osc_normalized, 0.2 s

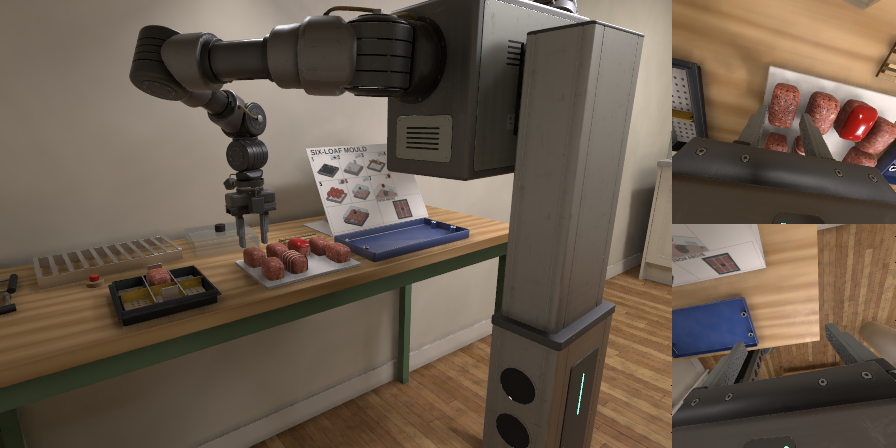R 427 -467 1163, 0 0 -100, 0 -100 0, 110. L 477 288 951, 0 0 -100, -7 -100 0, 46. Base. Camera -410 699 1237, 77 -58 -25, -60 -80 -2

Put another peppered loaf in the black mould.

[0.000, 0.000, 0.000, 0.000, 0.000, 0.000, -1.00, -0.001, 0.003, -0.100, 0.000, 0.000, 0.000, 0.17, 0.000, 0.000, 0.000]
